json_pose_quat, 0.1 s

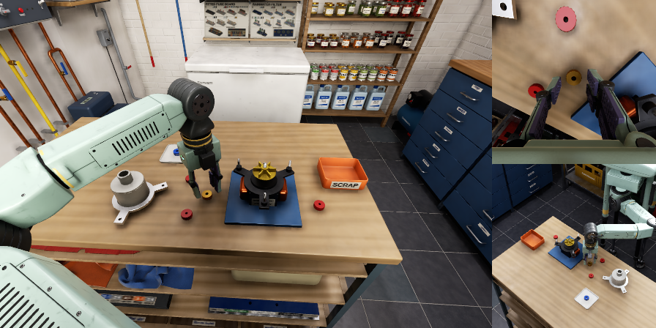R 663 2 43, 0 0 -100, 40 -92 0, 42. Base. Camera 239 -17 474, 75 -16 -65, -21 -98 0
{"arm": {"position": [0.663, 0.002, 0.043], "rotation": [0.001, 0.979, 0.202, -0.001], "gripper": 0.042}, "base": [0.000, 0.000, 0.000]}

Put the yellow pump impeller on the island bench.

{"arm": {"position": [0.661, -0.006, 0.090], "rotation": [-0.001, 0.974, 0.227, 0.000], "gripper": 0.070}}
